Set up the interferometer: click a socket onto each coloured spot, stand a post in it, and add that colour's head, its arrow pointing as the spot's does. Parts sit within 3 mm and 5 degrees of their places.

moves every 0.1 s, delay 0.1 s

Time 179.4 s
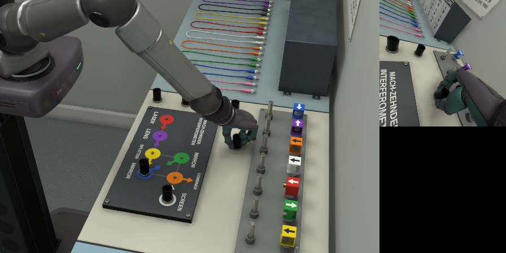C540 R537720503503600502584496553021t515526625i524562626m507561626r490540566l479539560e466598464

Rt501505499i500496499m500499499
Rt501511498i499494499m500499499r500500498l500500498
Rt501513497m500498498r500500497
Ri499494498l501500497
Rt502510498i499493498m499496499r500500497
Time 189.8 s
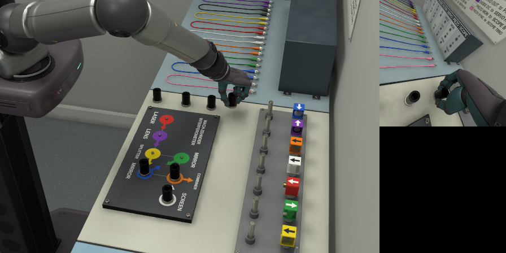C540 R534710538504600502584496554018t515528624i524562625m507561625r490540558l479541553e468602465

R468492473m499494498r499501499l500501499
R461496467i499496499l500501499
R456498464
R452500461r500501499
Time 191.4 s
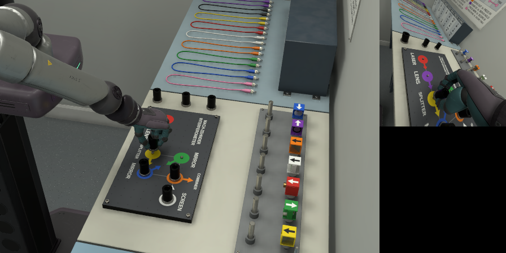C540 R479713493504600502584496554018t515529624i524562625m506561625r490542556l478542551e409602430

hold
R500501500
hold
hold
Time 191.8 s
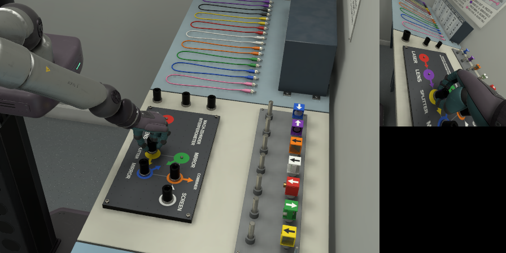C540 R479714492504600502584496554018t515529624i524562625m506561625r490542556l478542551e409603430

hold
R499499501
hold
R499500502499500500500
R500501503497500500500
R500504503
R500506502
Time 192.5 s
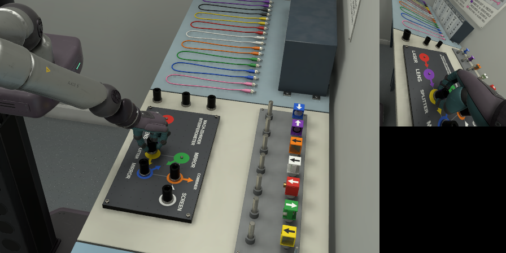C540 R479714493504600500584497554018t515529624i524562625m506561625r490542556l478542551e409605429

R499509501
R499510501
R499511501
R499513500
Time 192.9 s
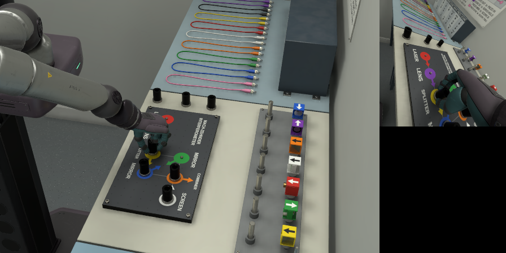C540 R479716493504600500584497554018t514529624i524562625m506561625r490542556l478542551e409608427

R498515500
R498515500
R499511500500500501500
R498506499
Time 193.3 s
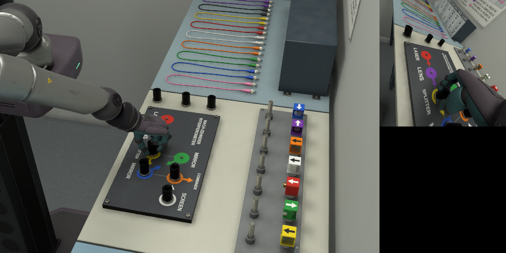C540 R480718493505600500584496554018t514527624i524560624m506561623r490542556l478542551e409611427

R498502499
R499497500
R499495500
hold
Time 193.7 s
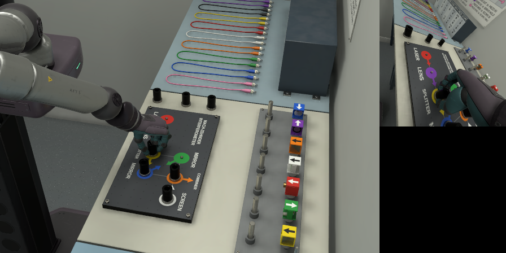C540 R479717493504600499584497554018t514528624i524561625m506561625r490542556l478542551e410609428

R499496501
hold
hold
Rt501511497i499495499m500493497r500501500
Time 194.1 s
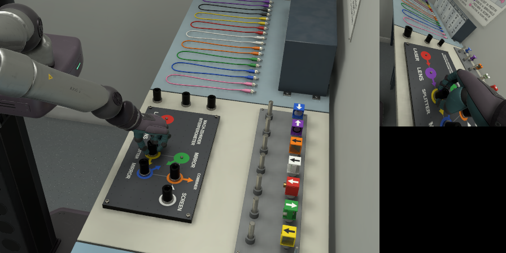C540 R479717493503600499584498554018t514529624i524562625m506562626r490542556l478542551e410608428

R499499501t501506498i499498499m500496498
Rt500501500i500500499m500499500r500499500
R499500500t500498500i500502500m500502500r500499500
Rt500496500i500504500m500505500
R499494500t500490500i500511501m500513500r500499502l500499501
R499483500t501488500i500514501m500516500r500498503l501498505
R500472501t501491500m500511500r500499506l500499503
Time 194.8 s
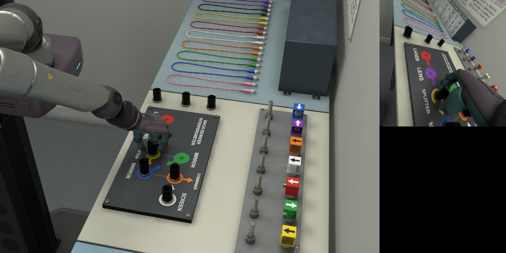C540 R479715493503600500584497554035t514521625i524570625m506571626r490541557l478541552e410605429

R500467502t501496500i500506500l501498503
R504469506r500500503l501498503
R508476513r500500502
R516484523r500500502l500500502e522489511
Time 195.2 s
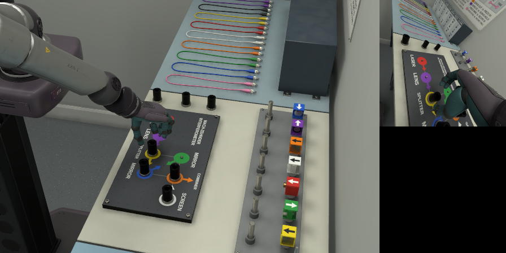C540 R480705494503600499584498554049t515515625i524578626m506579626r490540563l479539557e411590437

R524491533r500500502l500500502e534505503
R531497541r500500502e546518499
R535500548501500500500r500500502e555527499
R537502551l500501501e560530504
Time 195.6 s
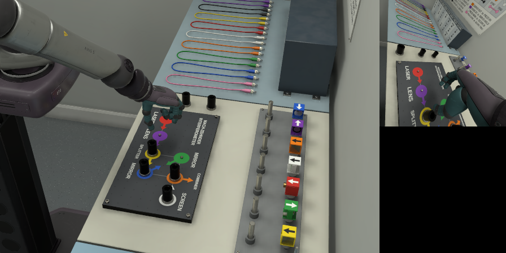C540 R489702506503600499584498554049t515515625i524578626m506579626r490540565l479538559e426594438

R537503552e562529511
R538503552501500500500e561526518
R537503552e558523524
R537504552501500499500e555522529
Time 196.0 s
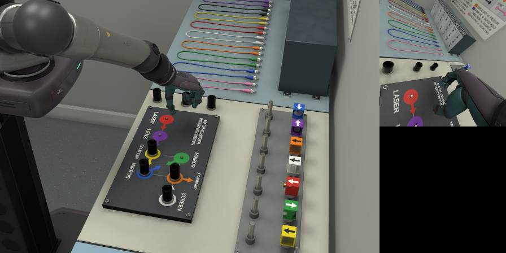C540 R503703525502600501584498554049t515515625i524578626m506579626r490540566l479539560e448603444

R536505551
R533507545501500499500
R526510537
R517511525
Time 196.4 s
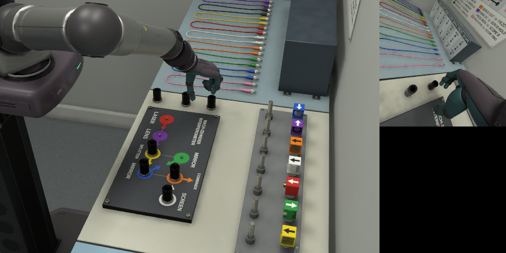C540 R516705542503600501584497554049t515515625i524578626m506579626r490540566l479539560e465610455

R509510514
R504507505
hold
hold
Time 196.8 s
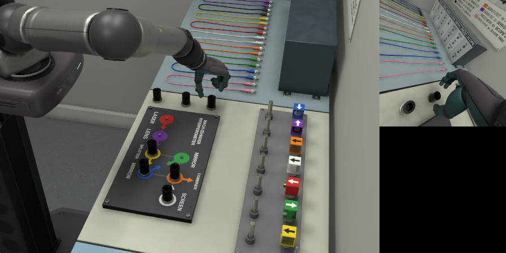C540 R520709548503600502584497554049t515515625i524578626m506579626r490540566l479539560e468614458

hold
R500509500t500505500i500494500m500494500
R501519500500501500500
R501525500t500505500i500494500m500494500
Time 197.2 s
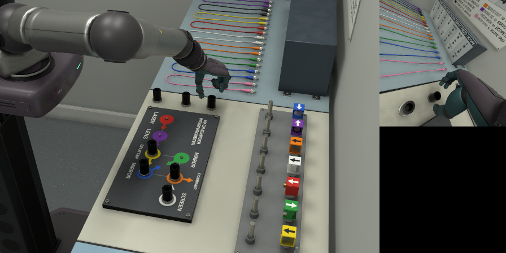C540 R520711548503600502584497554044t515517625i524575626m506576626r490540566l479539560e469617458

R500524499t500505500i500494500m500494500
R500518499t500505500i500494500m500494500
R499513499t500505500i500494500m500494500
Rt500505500i500494500m500494500
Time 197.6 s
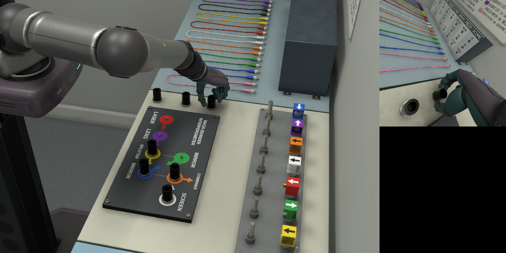C540 R520719548503600502584497554029t515524625i524567626m506567626r490540566l479539560e471624457

Rt500505500i500494500m500494500
Rt500506500i500494500m500494500
Rt500506499i500493499m500494499
Rt500504499i499498499m500498499
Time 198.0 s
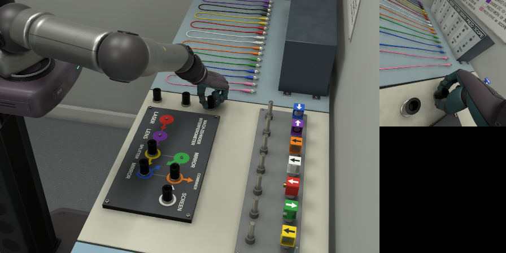C540 R520720547503600502584497554020t515527625i524562626m506562626r490540566l479539560e471625457

R499500500t500508498i499497499m500497498r500500498l500500499
Rt501513496i499495498m500495497r500500497l501500497
Rt501513496i499494498m500494497r500500497
Rr500500497l501500497
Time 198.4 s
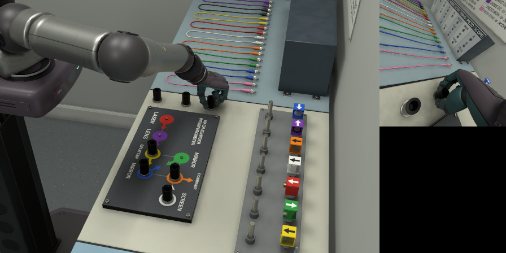C540 R520720547503600502584497554018t516528624i524561626m506562626r490540564l479539557e471625457

Rr500500497
Rr500500497l500500498
R499498499
R498492498r500500497l500500498
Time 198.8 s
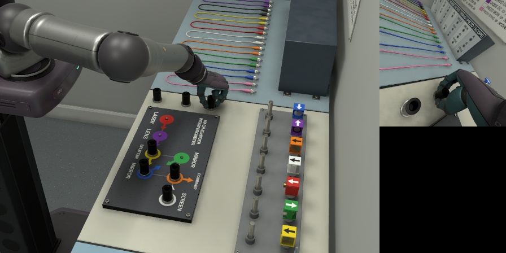C540 R520720547503600502584497554018t516528624i524561626m506562626r490540560l479539555e471625457

R497485495
R494482488r500501497l500501498
R491483479
R487485467
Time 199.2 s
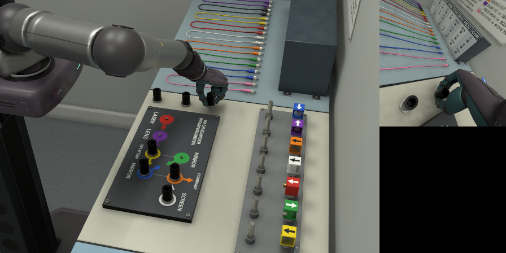C540 R519715544503600502584497554018t516528624i524561626m506562626r491540557l479540552e468619455

R483488457t501511497r499501499l500501499
R480491449
R478494445
R477495443r500502499l500501499
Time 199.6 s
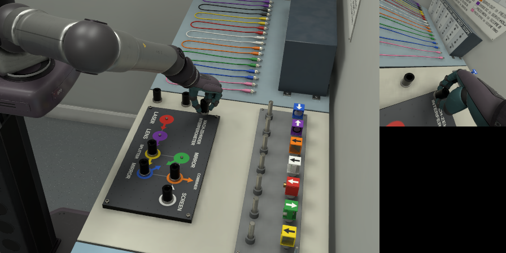C540 R513712527503600502584496554018t516528624i524561626m506562626r490541557l478541552e454611444

R477495443
R477495443
R478496444
R479498446
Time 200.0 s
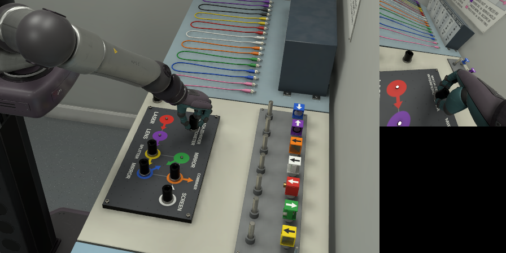C540 R505710506503600502584496554018t516528624i524561626m506562626r490543556l478542551e437601438

R480501450
R484505459
R488508470
R493508483
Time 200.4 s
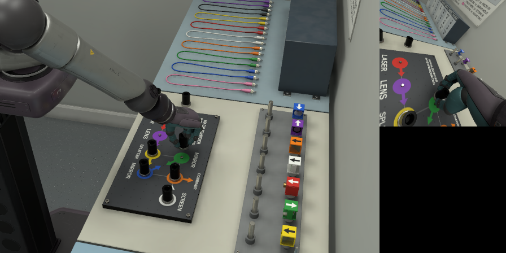C540 R499711490503600502584496554018t516528624i524561626m506562626r490543556l478542551e429594438

R496506493
R498504499
hold
hold
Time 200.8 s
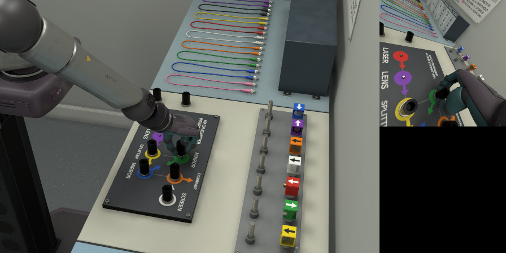C540 R498713488503600502584497554018t516528624i524561626m506562626r490543556l478542551e428596437

hold
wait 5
R499503503500500497500
R500505503499500494500
R500507502
